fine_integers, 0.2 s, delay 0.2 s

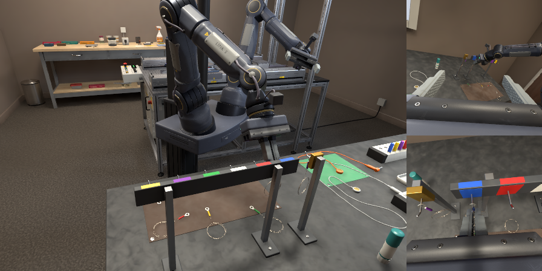R 519 -428 194, 52 -35 -78, -56 -83 0, 3. L 403 73 356, 35 -94 -7, -88 -35 32, 110. Camera 671 -926 525, -53 72 -46, 80 60 2
51869,-42824,19445,26720,-8115,9462,294,40280,7311,35560,16152,-7673,11935,11000

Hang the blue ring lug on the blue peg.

52096,-43001,19469,26726,-8109,9458,1994,40212,7328,35577,16141,-7674,11948,11000
